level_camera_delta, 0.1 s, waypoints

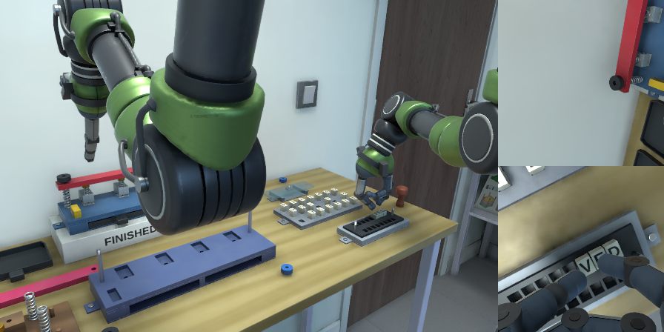R 316 412 885, 14 98 12, 96 -17 24, 0, tips 0 -4 144, 12 21 146, -12 -22 98. L -312 168 723, -48 55 68, 32 83 -45, 126, tips 0 75 145, 12 -74 147, -12 -74 147. Base. Camera 471, 1 34 94, 100 -2 0

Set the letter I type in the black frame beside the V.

R498499507504477500500t500500501i500500500m500500500 L500500500 B500499500
